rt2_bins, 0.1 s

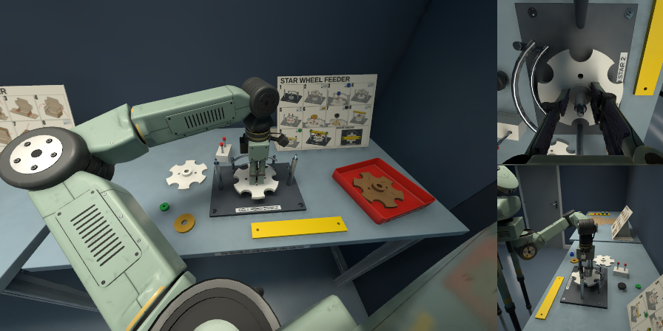R 554 -213 75, 0 0 -100, -94 35 0, 36. Base. Head -25 43. Camera 231 -35 462, 66 -31 -69, -43 -90 0

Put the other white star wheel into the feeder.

0 128 128 125 128 128 128 255 128 128 128 128 128
